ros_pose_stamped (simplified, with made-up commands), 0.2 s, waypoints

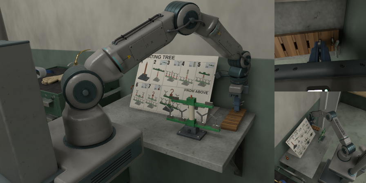R 658 -280 45, 9 1 -100, 99 6 9, 4. Base. Camera -352 -546 477, 73 60 -32, 61 -79 -8
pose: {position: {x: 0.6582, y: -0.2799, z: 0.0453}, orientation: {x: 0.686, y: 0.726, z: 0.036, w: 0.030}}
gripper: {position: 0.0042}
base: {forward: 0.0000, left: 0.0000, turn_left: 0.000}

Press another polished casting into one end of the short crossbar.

pose: {position: {x: 0.6581, y: -0.2798, z: 0.0453}, orientation: {x: 0.686, y: 0.726, z: 0.037, w: 0.030}}
gripper: {position: 0.0005}
base: {forward: -0.0001, left: 0.0000, turn_left: 0.000}
